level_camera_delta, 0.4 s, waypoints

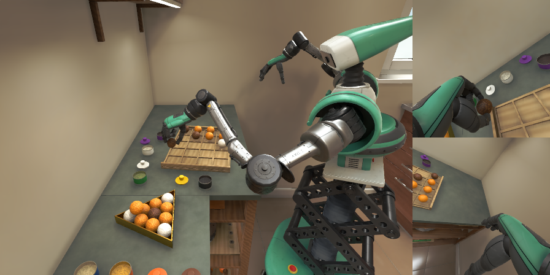R 342 294 1174, 0 100 0, -84 0 54, 96, tips 15 -12 123, 21 106 124, 4 106 125, -13 107 122, -28 104 102. L -139 428 771, -19 98 -1, 98 19 5, 19, tips 14 -23 124, 15 -69 125, 6 -43 69, -10 -41 61, -21 -40 55. Camera 544, 0 47 88, 100 1 0

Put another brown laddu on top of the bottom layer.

R500500500 L490496337498498512485t500496499i500503499m500500500r500500500l501500501
